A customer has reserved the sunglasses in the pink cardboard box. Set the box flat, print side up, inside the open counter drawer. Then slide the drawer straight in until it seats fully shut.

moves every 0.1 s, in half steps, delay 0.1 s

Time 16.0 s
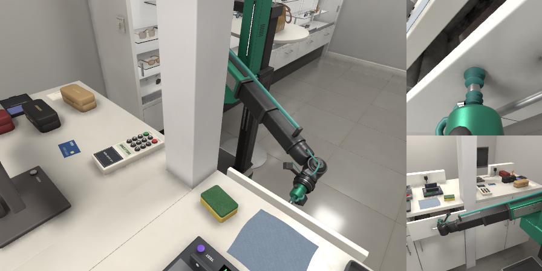C537 R571667371435526428444547568040e590647427

R455500450
R468500465
R477500474
R480498477
R482498481
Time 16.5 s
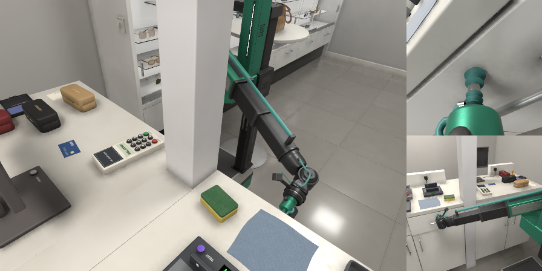C537 R560667359435526428444547568040e581647416

R488500488
hold
R497500497
hold
R502498501
R518492519
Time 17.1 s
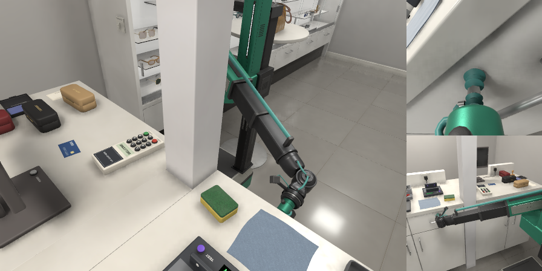C537 R558667357435526428444547568040e579648414

R536484541
R552480559
R559478567
R559478564
R548482553
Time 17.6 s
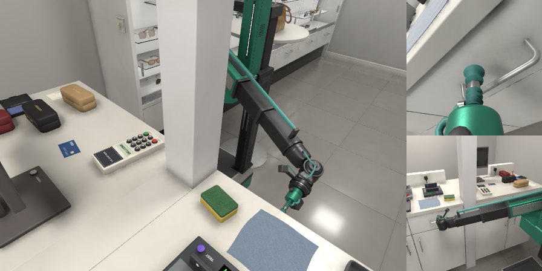C537 R566664366435526428444547568040e588644424

R527490532
hold
hold
R500500500
hold
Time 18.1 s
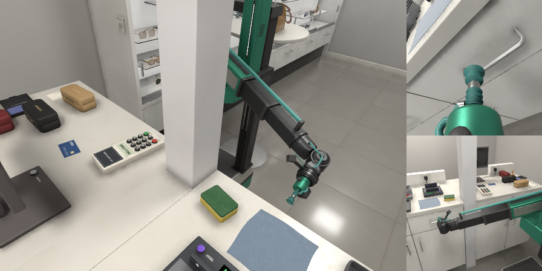C537 R574661375435526428444547568040e593642431

hold
hold
hold
hold
hold
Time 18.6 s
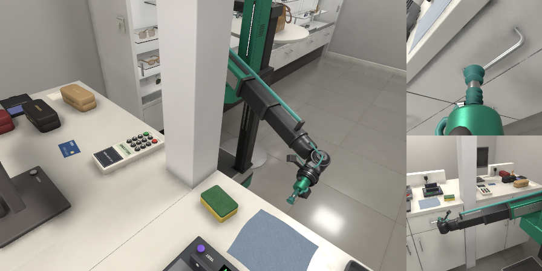C537 R574660375435526428444547568040e593642431

hold
hold
hold
hold
hold
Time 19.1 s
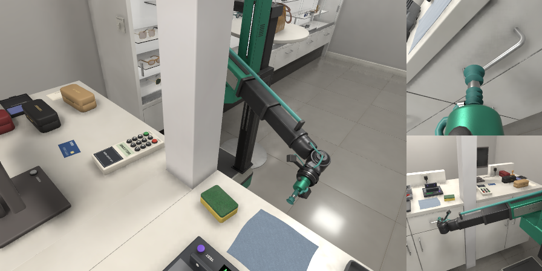C537 R574661375435526428444547568040e593642431

done
